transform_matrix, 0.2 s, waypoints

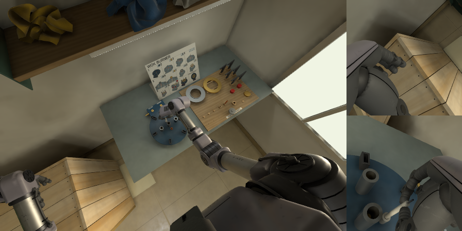R 498 -144 101, -1 3 -100, 49 87 2, 0, tips 15 37 108, 22 54 109, 5 45 63, -12 43 55, -28 40 51. L 410 524 292, -54 21 -81, -84 -13 52, 96, tips 15 12 123, 26 -105 124, 5 -106 125, -16 -106 122, -40 -102 103. Base. Camera 208 -29 943, 31 -19 -93, -53 -85 0
right matrix: -0.869 0.495 -0.006 0.498 0.494 0.869 0.027 -0.144 0.019 0.020 -1.000 0.101; gripper: 0.000; thumb: 0.015 0.037 0.108; index: 0.022 0.054 0.109; middle: 0.005 0.045 0.063; ring: -0.012 0.043 0.055; little: -0.028 0.040 0.051
left matrix: -0.002 -0.842 -0.539 0.410 -0.968 -0.135 0.214 0.524 -0.253 0.522 -0.815 0.292; gripper: 0.096; thumb: 0.015 0.012 0.123; index: 0.026 -0.105 0.124; middle: 0.005 -0.106 0.125; ring: -0.016 -0.106 0.122; little: -0.040 -0.102 0.103
base: 0.000 0.000 0.000

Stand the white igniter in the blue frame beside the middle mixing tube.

right matrix: -0.869 0.495 -0.010 0.498 0.495 0.869 0.020 -0.144 0.018 0.013 -1.000 0.092; thumb: 0.018 0.044 0.105; index: 0.021 0.047 0.105; ring: -0.012 0.042 0.056
left matrix: -0.001 -0.843 -0.538 0.411 -0.968 -0.134 0.212 0.524 -0.251 0.521 -0.816 0.292
